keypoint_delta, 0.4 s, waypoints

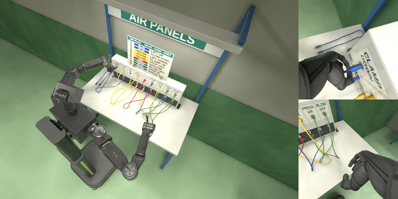R 105 1160 573, -43 78 45, 90 42 13, 14, tips 14 21 91, 14 58 91, 6 37 63, -8 34 56, -17 33 50. L -233 1207 1218, 79 60 15, 61 -72 -33, 0, tips 15 -30 90, 18 -46 90, 5 -37 56, -8 -33 51, -18 -33 45. Base. Camera 2212, 8 81 58, 99 -10 0

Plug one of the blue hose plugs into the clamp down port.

R501501501496497500504501501t500499500i500501500m500500500r500500500l500500499 L507498510501499501501499501t502482489i501516490m500499497r500499498l500499498
